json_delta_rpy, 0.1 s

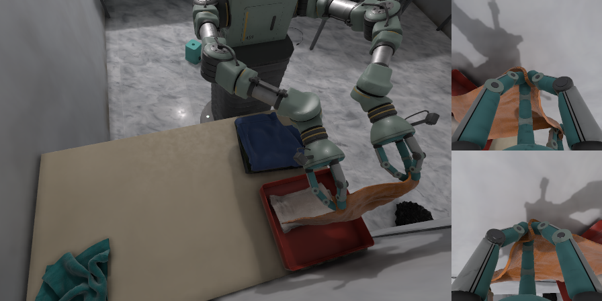R 854 -98 399, 98 0 -19, -19 0 -98, 1, tips 0 -4 147, 7 9 148, -7 7 148. L 842 99 411, 98 0 -19, 19 0 98, 0, tips 0 8 147, 5 -6 147, -5 -7 147. Base. Camera 888 -405 897, -41 16 -90, 27 96 5

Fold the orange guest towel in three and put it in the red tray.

{"right": {"position": {"x": 1.3, "y": 0.4, "z": -2.6}, "grip": 0.28}, "left": {"position": {"x": -2.3, "y": 0.3, "z": -2.9}, "grip": 0.26}}
